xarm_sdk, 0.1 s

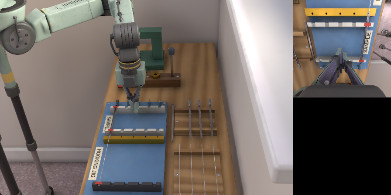R 600 -181 55, 1 0 -100, -99 11 -1, 0. Camera 645 -1151 785, 0 81 -59, 100 -4 -6
arm.set_servo_cartesian([599.7, -180.8, 55.3, -179.7, 0.0, -96.5])
arm.set_gripper_position(0)

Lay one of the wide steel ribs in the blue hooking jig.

arm.set_servo_cartesian([603.9, -184.8, 55.3, -179.7, 0.0, -96.5])
arm.set_gripper_position(92)
